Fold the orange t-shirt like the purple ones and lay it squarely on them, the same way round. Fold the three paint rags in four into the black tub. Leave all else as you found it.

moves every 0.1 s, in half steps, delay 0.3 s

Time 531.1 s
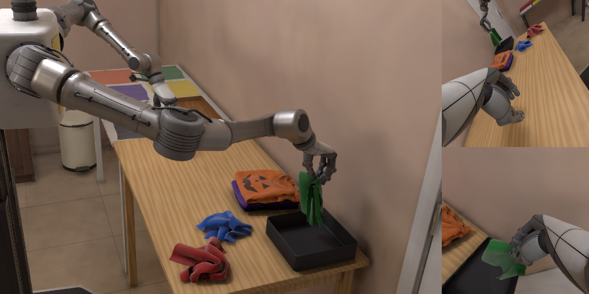C526 R581680576504600503591495542000t518545632i525561635m507562635r489557632e482619515 L452697711500600500431500572035t514475634i525424636m506424635r489423631e365601755

Rt501514494
R500498500t501514494
R497498499499502498500t501514494
Rt501514494
Rt501514494
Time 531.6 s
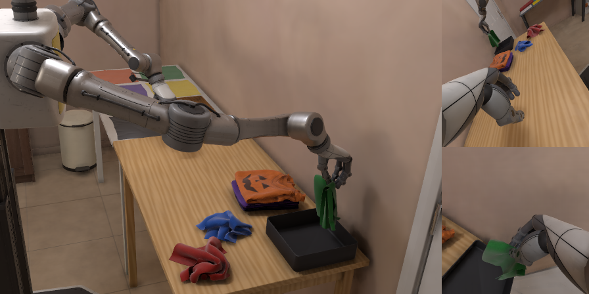C526 R590682575504600502593495536000t518545632i525561635m507562635r489557632e485619525 L452697711500600500431500572035t514475634i525424636m506424635r489423631e365601755

Rt501514494
Rt501514494
Rt501514494
Rt501514494
R496502497t501514494
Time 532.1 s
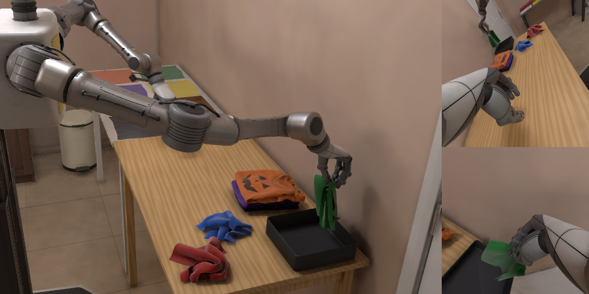C526 R590682575505600502593495535000t518545632i525561635m507562635r489557632e485619526 L452697711500600500431500572035t514475634i525424636m506424635r489423631e365601755

R498508496t501514494
R498510496t501514494
R497508499t501514494
Rt501514494
Rt501514494
